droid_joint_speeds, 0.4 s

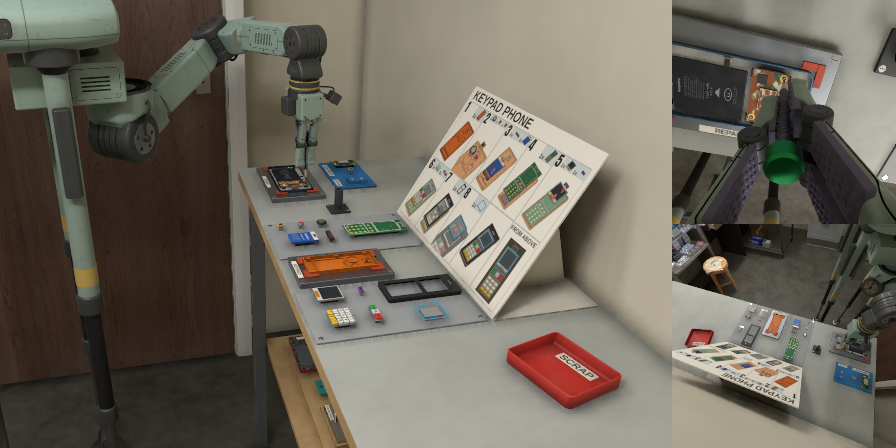R joints -42 113 70 117 60 95 -84, 576 -154 933, 0 0 -100, 5 -100 0, 6. Torso joints 557. Base. Camera 32 -1436 1420, 40 81 -42, 90 -43 3

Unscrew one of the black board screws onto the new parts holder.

[0.05, -0.04, 0.00, -0.04, 0.03, 0.04, -2.19, 1.00, 0.000, 0.000, 0.000, 0.000]
